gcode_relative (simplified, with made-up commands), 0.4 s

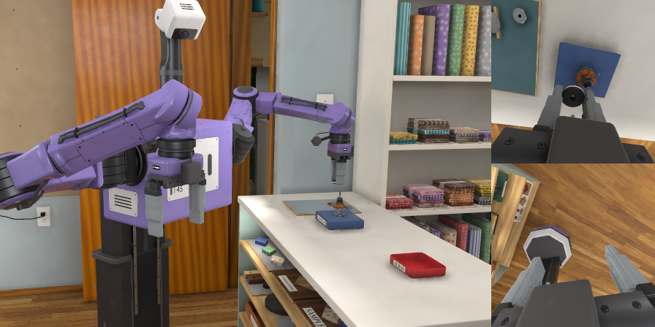R 415 -356 231, 0 0 -100, 0 -100 0, 94. L 255 569 148, 0 0 -100, 74 -67 0, 33. Base. Camera 1087 -1041 506, -59 79 -17, 80 61 1

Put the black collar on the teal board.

T2 G91 G1 X-62.2 Y59.1 Z-32.7 A0.0 B0.0 C0.0 S22.9
